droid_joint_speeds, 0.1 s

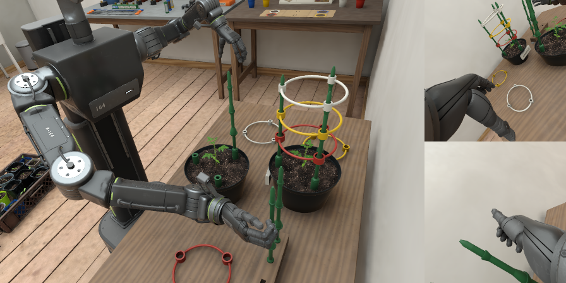R joints 68 18 -86 55 131 41 44, 779 -87 259, 73 65 22, 67 -74 -4, 0, tips 54 81 67, 18 55 81, 4 57 85, -10 53 80, -26 47 69. L joints -66 58 96 139 90 -81 17, 296 417 312, 0 0 -100, -100 0 0, 81, tips 13 10 103, 18 -89 104, 3 -90 105, -11 -90 102, -24 -88 86. Torso joints 648. Base. Camera 943 -407 737, -55 56 -62, 77 63 -11

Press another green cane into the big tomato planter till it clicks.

[0.00, -0.20, 0.02, -0.17, 0.02, 0.02, -0.05, 1.00, 0.000, 0.000, 0.000, 0.000, 0.000, 0.000, 0.000, 0.000, 0.000, 0.000, 0.000, 0.000, 0.000, 0.000, 0.000, 0.00, 0.00, 0.00, 0.00, 0.00, 0.00, 0.00, 0.00, 0.000, 0.000, 0.000, 0.000, 0.000, 0.000, 0.000, 0.000, 0.000, 0.000, 0.000, 0.000, 0.000, 0.000, 0.000, 0.000, 0.000, 0.000, 0.00]
